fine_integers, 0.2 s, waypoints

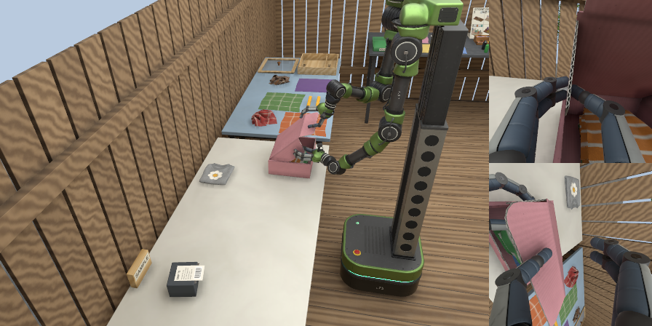R 492 51 317, 82 0 -58, 58 0 82, 58, tips 0 -37 146, 12 38 146, -12 37 146. L 535 126 168, 99 0 16, 0 -100 1, 0, tips 0 5 141, 12 -10 145, -12 -10 145. Base. Camera 305 1863 1299, 24 -79 -56, -97 -24 -7
49228,5123,31666,16489,16413,8503,5764,0,-3711,14567,1152,3787,14624,-1151,3738,14629,53461,12617,16775,20344,40,23848,0,0,524,14135,1152,-962,14475,-1152,-1046,14467,0,0,0

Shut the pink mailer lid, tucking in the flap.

49112,5109,29573,16682,16703,8375,6154,0,-4111,14567,1152,3764,14628,-1152,3784,14633,53557,12684,16876,20343,38,23851,0,0,-273,13742,1151,-197,14142,-1151,-374,14229,-2,-10,-2
